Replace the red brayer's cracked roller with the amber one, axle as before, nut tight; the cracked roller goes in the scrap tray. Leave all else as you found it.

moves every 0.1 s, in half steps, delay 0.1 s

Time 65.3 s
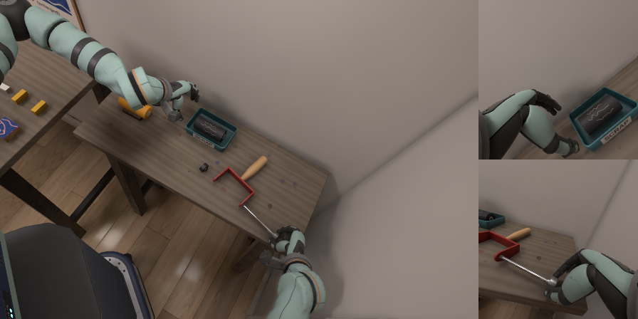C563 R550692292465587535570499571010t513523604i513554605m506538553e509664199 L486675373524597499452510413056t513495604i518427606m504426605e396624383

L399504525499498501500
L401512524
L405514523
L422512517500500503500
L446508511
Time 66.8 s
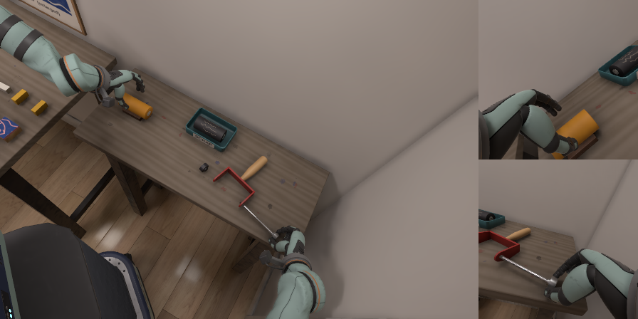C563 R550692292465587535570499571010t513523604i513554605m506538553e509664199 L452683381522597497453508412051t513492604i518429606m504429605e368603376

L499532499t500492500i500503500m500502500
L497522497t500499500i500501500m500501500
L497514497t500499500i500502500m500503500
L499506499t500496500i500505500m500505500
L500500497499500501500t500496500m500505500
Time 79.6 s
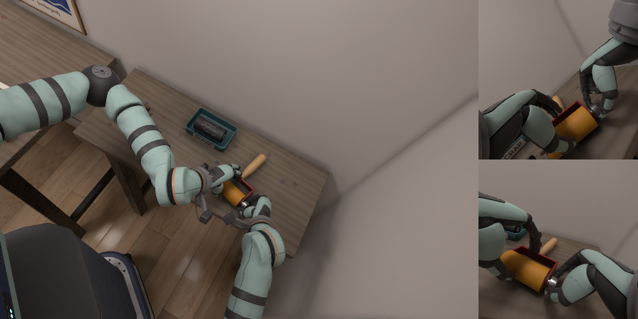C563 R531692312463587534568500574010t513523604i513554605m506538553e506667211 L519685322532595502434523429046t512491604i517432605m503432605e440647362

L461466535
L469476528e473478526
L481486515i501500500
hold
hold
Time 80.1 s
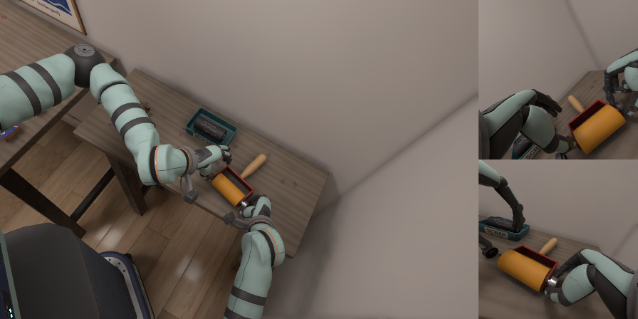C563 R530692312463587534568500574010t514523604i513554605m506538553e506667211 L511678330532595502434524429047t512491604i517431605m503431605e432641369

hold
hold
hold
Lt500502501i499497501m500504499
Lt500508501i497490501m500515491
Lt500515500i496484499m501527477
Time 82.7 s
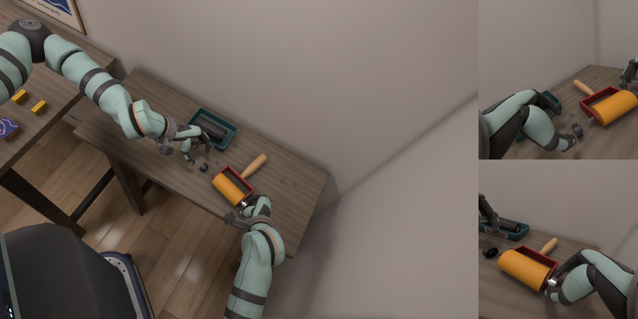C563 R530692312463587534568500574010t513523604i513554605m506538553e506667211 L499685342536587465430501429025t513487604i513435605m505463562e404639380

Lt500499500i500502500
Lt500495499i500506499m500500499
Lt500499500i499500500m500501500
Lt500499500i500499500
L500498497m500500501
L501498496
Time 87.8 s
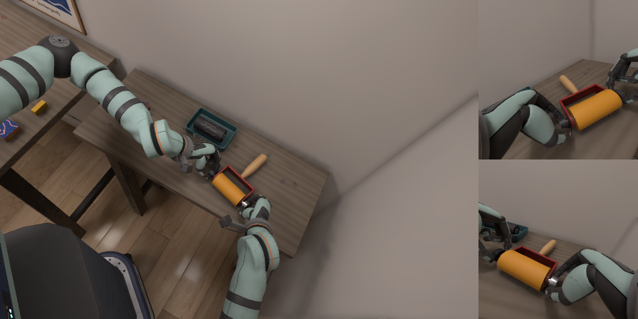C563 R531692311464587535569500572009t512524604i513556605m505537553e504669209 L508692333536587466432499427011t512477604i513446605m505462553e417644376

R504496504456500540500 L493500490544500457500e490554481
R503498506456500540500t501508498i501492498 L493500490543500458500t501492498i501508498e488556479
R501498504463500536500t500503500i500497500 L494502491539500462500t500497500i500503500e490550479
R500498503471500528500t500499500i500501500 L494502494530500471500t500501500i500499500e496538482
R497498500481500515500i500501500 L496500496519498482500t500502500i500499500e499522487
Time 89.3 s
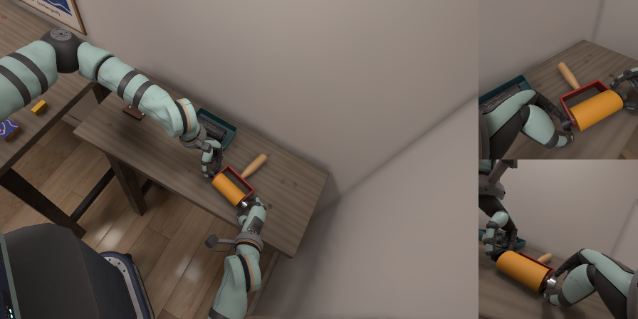C563 R530692311490577563560454565014t513520605i513559605m505536562e496680202 L508691334509577437440454434017t512481605i512441605m505464562e421639376

R499502499511500489500t500499500i500495500 L499502499t500494500i500506500
R499498499506500497500t500499500i500495500 L497500497497500503500i500506500
R499496499500500500500t500502500i500499500 L497498497501500501500t501497499i501504499
R500496500486500514500t501507499i501495499m500500499 L496496496516500487500t501493498i502507498m500500498
R501494501470500529500t501511497i502492497m500500497 L494496494533500471500t501488496i502511496m500500497
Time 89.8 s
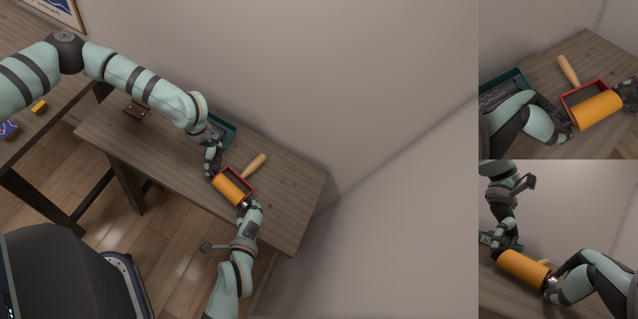C563 R530692311496573568557446562012t513521605i513556606m505536562e491683199 L508692334505573431444445438012t513479605i513445606m505463563e422639375

R503492503457500539500t501511497i502489497 L492494491544500460500
R504492504450500546500t501511497i501489497m500500497 L490494490550500454500m500500497
R506492506447500549500m500500497 L492496489553500451500m500500497
R506492506446500550500t501511497 L493498490554500450500
R506494506444500549500m500500497 L492500491553500448500m500500497
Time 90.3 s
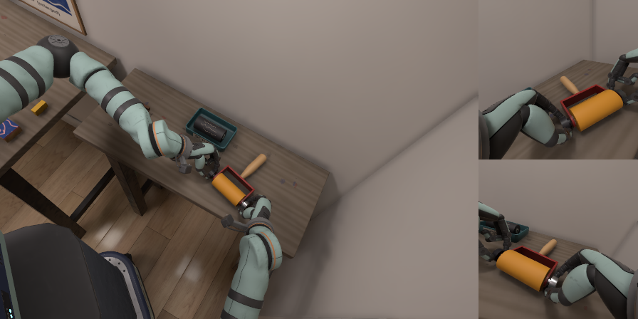C563 R531692312462586533568502573010t513523604i513554605m506537558e504670210 L508691333537587468432502426011t513478604i513446605m506463558e417644376

R506496506446500547500t501509498i501492498 L492504491552500450500t500492498i501507498m500500498
R506498506454500542500t500503499i500497499m500500501 L493506493547500454500t500498500i500503500m500500501
R503500503464500532500t500499500i500501500 L494506494539500462500t500501500i500499500e492544480
R500500500479500518500t500498500i500501500 L496504496522500479500t500502500
Rt500498500i500501500 Lt499502500i500499499
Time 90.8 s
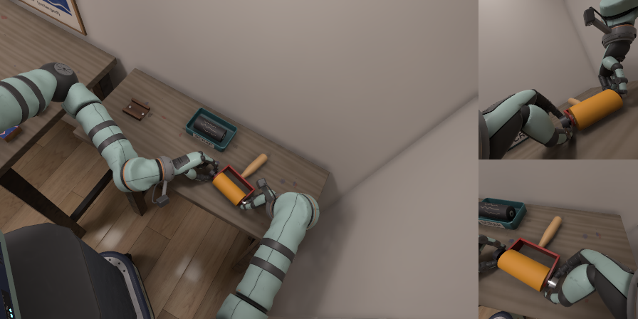C563 R531692313430572499557556561012t512522604i512556605m506536557e508649234 L507692333569572501444555439013t514478604i513443606m506463558e412660371

Rt500497500i500502500 Lt500503500i500499500
Rt500494500i500506500m500500501 L497498497503500500500t500506500i500494500m500500501
R499496496500500500500i500506500m500500502 Lt500505500i500492500m500500502
Ri500505500 Li500494500m500500503
Rt500499500m500500503 Lt499503500m500500503
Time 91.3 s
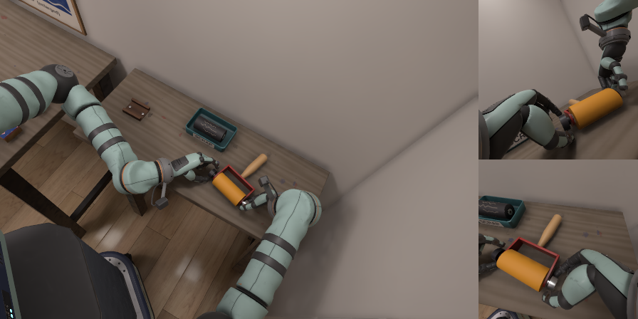C563 R531692312430571498556557560020t512516604i513561605m506536559e508647237 L507692333570571503444557440020t514483604i513437605m506463559e412661370

R497496497504500496500m500500503 L499496499497500503500
R497490494520500480500 L500490500480498520500t498504501
R496486487537500464500 L501482501464498538500m500500501e514456517
R492486483553500451500e496584390 L506482503451500553500t499501500e524430524
R489488483564500443500e470600389 L508484506441500563500t500499500e529418524
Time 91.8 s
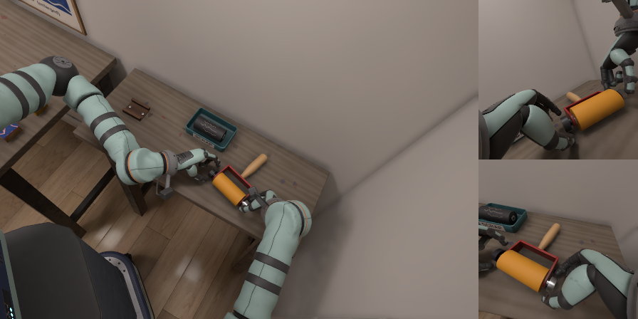C563 R532691312445583512565533569021t512515604i512563605m506536562e510654226 L507691334555583488436533431025t512487605i513436605m506463562e413656372

R487496484569500439500 L510492507434500564500e532424516
R487504487569500439500t500502500i500498500 L511500509431500561500t501497500i500502500
R489510491560502444500t500505500i500495500 L511504509437500553500t501495500i500505500
R492510497550502454500i500495500 L507506504447500543500t500495500
R494508500531500472500t500505500i500495500 L501504501466500525500t500495500i500505500
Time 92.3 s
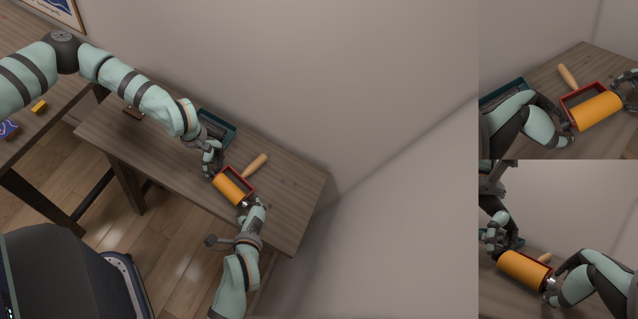C563 R530691311491578562561455565017t512518604i513560605m506536562e495680202 L509691334509578438439455435019t513483605i513439605m506463562e421639376

R499504499513500487500t500504500i500495500 L499502499486500511500t500495500i500505500
R499500499504500496500t500504500i500495500 Lt500495500i500505500
Rt500504500i500494500 Lt500495500i500505500
R500496500487500513500t500501499i500497499 L496498496513498487500t500501500
R501496501471500528500t500505499i501493498m500500499 L494496494531498472500t500496499i500504499
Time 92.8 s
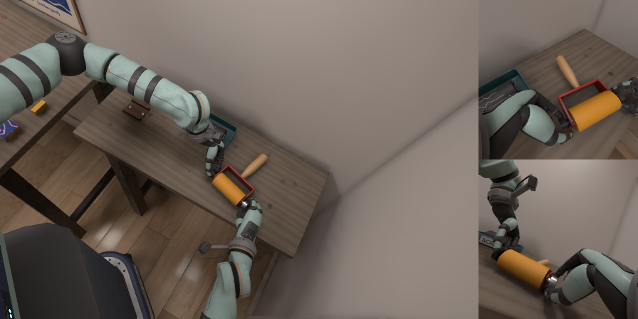C563 R530692311497572569557445561011t513523605i512556606m506536562e491684199 L509692334504572431443445440012t513478605i513444606m506463562e423639375

R504494504458500540500t501510498i502490497m500500497 L493494493543500461500t500491498i501508498m500500498
R506492506450500546500t501511497i502490497 L492492489549502453500t500487496i501510497m500500497
R506492506447500549500t501512497i501490497m500500497 L492496489552500450500
R506494506447500549500i501489497m500500497 L492498489552500450500t500488497i502510497m500500497
R506494506447500549500 L492500491552500450500m500500497
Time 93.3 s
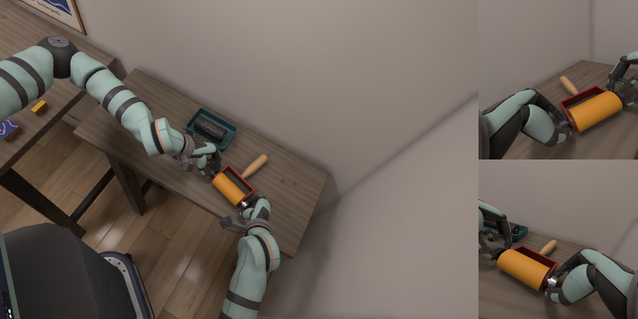C563 R531692311463586534569500572010t512523604i513554605m506537559e503670209 L508691333536587466431500427010t513477604i513446605m506463560e417644376

R506496506447500549500t501509498i501492498 L492504491552500450500t500491498i502509498m500500498
R504498504453500543500t500503499i500497499m500500501 L492504491547498454500t500497499i500503499m500500501e485564476
R503498503461500535500t500499500i500501500 L493504493539498462500t500501500i499500500e490548479
R500498500476500521500t500499500i500501500 L497504494524500476500t500502500i499499500
R497498497493500504500t500498500i500502500 L497502497509500492500t500502500i500499500m500500501
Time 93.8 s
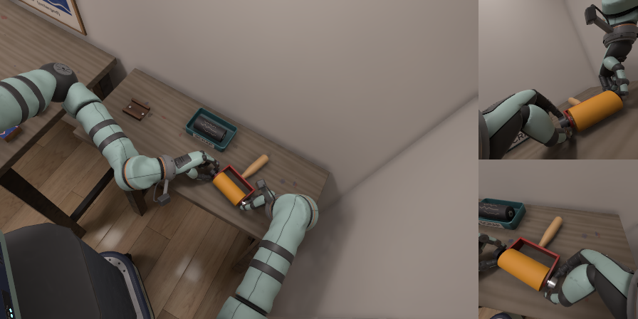C563 R531692312431572500557555560012t512521604i512555605m506537558e509650233 L508691333569573500442554439011t514477604i513444606m506463559e412660371

R499492493517500483500t500498500i500502500 L497494500487498515500t500503500i500498500
R500486489537500464500t500495500i500505500m500500501 L500484503466498539500t499505500i500495499e515456519
R495486483553500448500t500495500i500506500m500500502 L504482501450500554500t499507500i500493499m500500502e526430527
R489488483564500440500i500505500e472600388 L508486506441500563500e532418524
R486496486569500439500m499500503 L508494509434500564500t499503500i500497500m500500502
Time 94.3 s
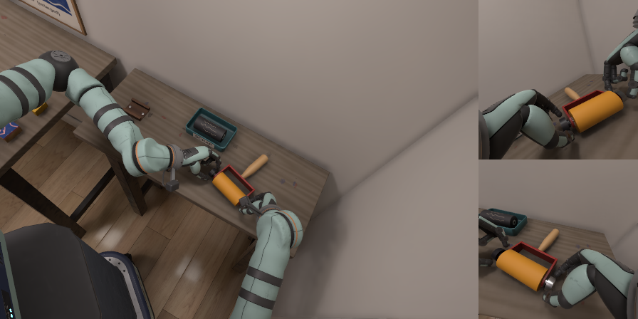C563 R531690311454586523568518571019t512517605i513561605m506537559e509659219 L508691334545587478432517429020t513484604i513438605m506463560e414653373

R486504488569500436500t500504500i500497500 L510500507430500563500t500496500i500502500m499500502
R487510493562500443500t501506500i500495500 L508504506436498554500t500494500i500504500
R492510497550500454500i500495500m500500501 L504506504447498543500
R496506499532500469500t500505500i500495500 L501506501467500526500t500496500i500504500
R497502500514500486500t500504500i500495500 L499502499487500510500t500496500i500504500
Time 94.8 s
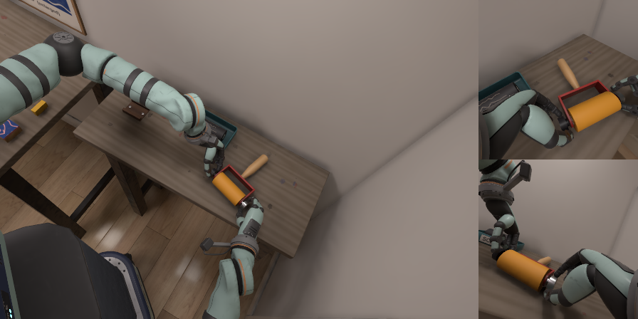C563 R530692311496574567559447562014t513521605i513558605m505536562e493682200 L509691334505573432442446439016t513480604i513439605m505464562e422640375

Rt500499500i500495500 L496500499497500503500
R497498497t500501500i500499500 Lt500497500i500504500
R499496499487500513500t501505499i501495499 L497496497514500489500t500501500i500499500
R501494501471500528500t501510498i502491497m500500498 L494494494531500472500t500497499i500504499m500500499
R504492504458500540500t501511497i502489497m500500497 L492494491543500461500t500492498i501507498m500500497
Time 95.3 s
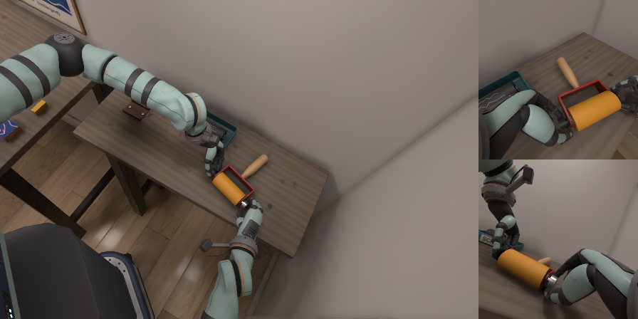C563 R530692311493576565560452563011t513522605i513556606m505536562e492683200 L509692334507576435440452436013t513478604i513442605m505464562e422640375

R506492506451500547500i501490497 L492494489549500453500t500489498i501510498
R506492506447500549500t501512497i501490497m500500497 L493496490552500450500t500491498m500500497
R506494506446500550500m500500497 L493496490553500448500t500491498i501509498m500500497
R504496504446500550500 L490498490553498448500i501510498
R504496504447498549500t501510498i501492498 L490500490552498450500t500493498i501508498
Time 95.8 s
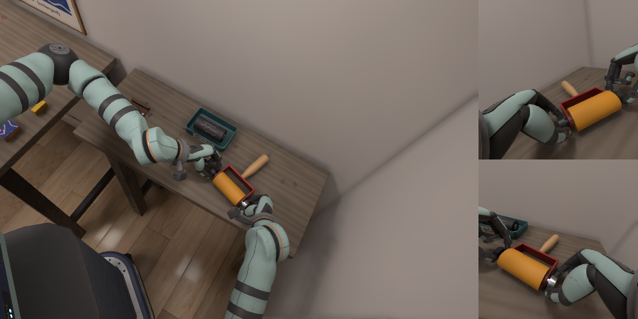C563 R531692312455585525569515571010t512523605i513554605m505537557e506666213 L508691333545586475432515428010t513476604i513444605m505463558e415649375

R504498504454500542500t500504499i500497499m500500501 L493502493546500455500t500497499i500503499m500500501e485558476
R504500504463500533500t500499500i500501500 L494504494539500462500t500501500i500499500e489542480
R500498500478500521500t500499500i500501500 L496502496524500476500t500501500i500498500
R499498496491500508500t500498500i500502500 Lt500502500i500498500
Rt500498500i500502500 Lt500502500i500498500
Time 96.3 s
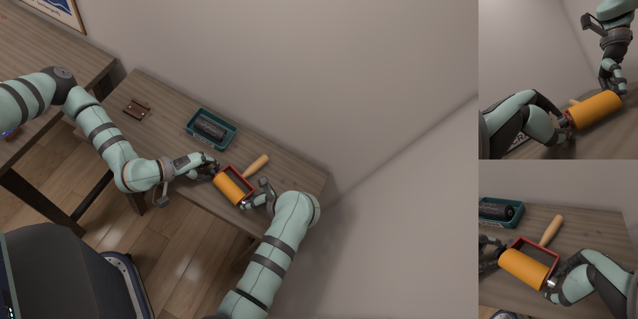C563 R531692312429571499556557560012t512521605i513556605m505537558e508648236 L508692333570571501444557440012t513477604i513442605m505463558e411662370

R499498496t500495500i500505500m500500501 Lt500506500i500495500m500500501
Rt501495500i500506500m500500502 Lt500506500m500500502
Rm500500503 L499498499t500506500
Rm500500503 Lm500500503
Rt500499500
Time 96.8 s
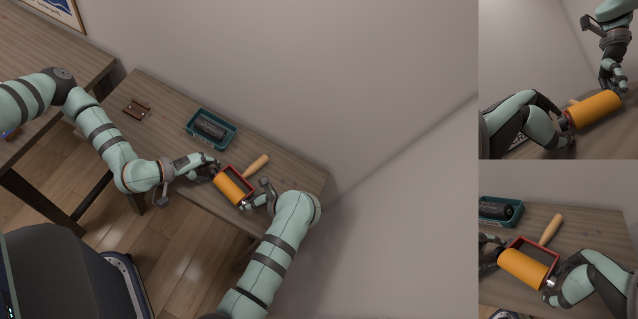C563 R531692312429571498556558559020t513516605i513562605m505536560e508647237 L508692333570571501444557440021t513484604i513437605m505464560e411662369

hold
Rm500500501
Lt499502501
hold
R497494494510500490500 L500494500491500508500
R497488491529502472500 L500488503474500528500t499503500
R495484486546502455500 L501482504458500549500t500501500e521440527
R489484483559502443500 L506482506447502560500e532416530
